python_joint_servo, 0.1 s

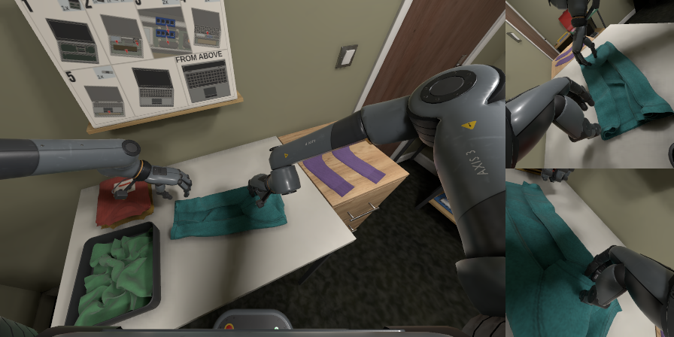R joints 97 38 -121 94 -130 21 -105, 521 -21 26, -2 -2 -100, 81 58 -3, 29, tips 17 24 124, 26 69 125, 6 69 125, -15 69 121. L joints 83 83 -110 107 141 -30 -71, 501 267 77, 1 -3 -100, -32 95 -3, 38, tips 17 -20 123, 26 -73 125, 6 -74 125, -15 -74 121. Torso joints 737. Base. Head 0 49. Camera 128 0 639, 66 0 -75, 0 -100 0
right.servo_j([1.692, 0.669, -2.115, 1.649, -2.264, 0.373, -1.826])
right.gripper.move(0.029)
right.move_thumb(0.017, 0.024, 0.124)
right.move_index(0.026, 0.069, 0.125)
right.move_middle(0.006, 0.069, 0.125)
right.move_ring(-0.015, 0.069, 0.121)
left.servo_j([1.456, 1.455, -1.916, 1.864, 2.452, -0.525, -1.240])
left.gripper.move(0.038)
left.move_thumb(0.017, -0.020, 0.123)
left.move_index(0.026, -0.073, 0.125)
left.move_middle(0.006, -0.074, 0.125)
left.move_ring(-0.015, -0.074, 0.121)
torso.move(0.737)
base.move(0.000, 0.000, 0.000)
head.move(0.000, 0.849)

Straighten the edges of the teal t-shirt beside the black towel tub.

right.gripper.move(0.021)
right.move_thumb(0.017, 0.028, 0.124)
right.move_index(0.026, 0.064, 0.125)
right.move_middle(0.006, 0.063, 0.125)
right.move_ring(-0.015, 0.064, 0.121)
left.move_thumb(0.017, -0.019, 0.123)
left.move_ring(-0.015, -0.073, 0.121)
